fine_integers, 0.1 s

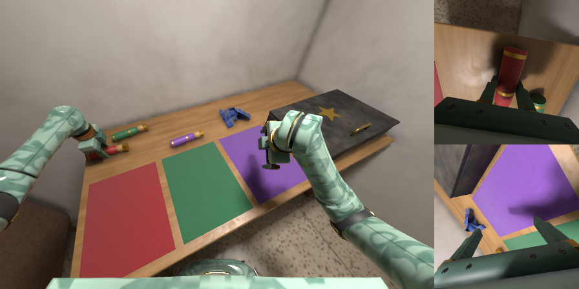R 474 -163 142, 50 -1 -87, -87 0 -50, 110. L 554 488 19, 10 4 -99, 94 33 11, 37. Base. Head 0 50. Camera 169 0 527, 64 0 -77, 0 -100 0
47402,-16342,14161,-19295,19368,-5203,11000,55367,48811,1867,17711,25134,1415,3730,0,0,0,-13,8723

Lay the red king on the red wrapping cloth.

47403,-16348,14163,-19293,19368,-5204,11000,54815,48524,4601,17710,25135,1418,3257,5,-10,-2,-36,8723
